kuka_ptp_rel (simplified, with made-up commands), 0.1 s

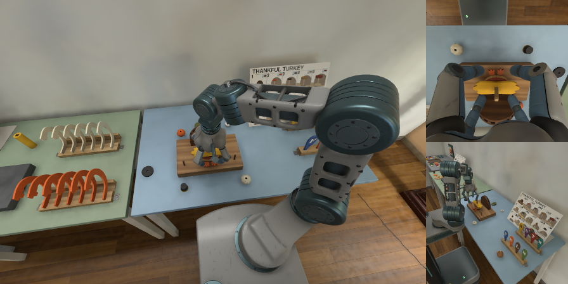R joints 65 -117 9 109 4 60 3, 362 118 183, 5 1 -100, 70 71 5, 78, tips 0 -48 158, 49 0 158, 0 49 158, -49 0 157. Torso joints 580. Base. Head -7 54. Camera 13 154 742, 58 -8 -81, -13 -99 0

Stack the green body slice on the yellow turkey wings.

PTP_REL {A1 -0.70, A2 1.09, A3 0.72, A4 -1.33, A5 0.15, A6 0.65, A7 0.96}
GRIP(66.0)
SET_thumb({thumb_x 0.0, thumb_y 5.0, thumb_z -2.0})
SET_index({index_x -8.0, index_y 0.0, index_z -2.0})
SET_middle({middle_x 0.0, middle_y -8.0, middle_z -2.0})
SET_ring({ring_x 8.0, ring_y 0.0, ring_z -2.0})
